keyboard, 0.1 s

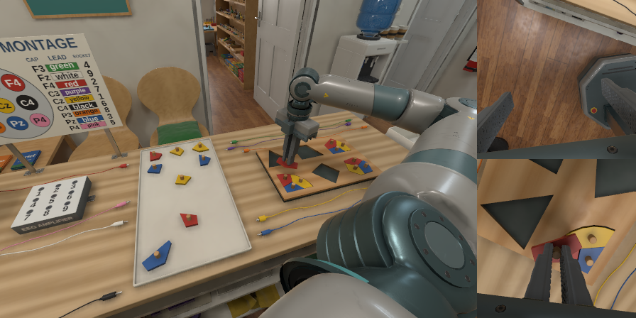R 171 466 535, -1 100 0, 57 0 -82, 12. L -529 327 -135, 0 100 0, 71 0 71, 128. Base. Head -45 41. Camera 555, 0 66 75, 100 0 0

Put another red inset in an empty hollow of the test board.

R> d23 w3 e2 x5
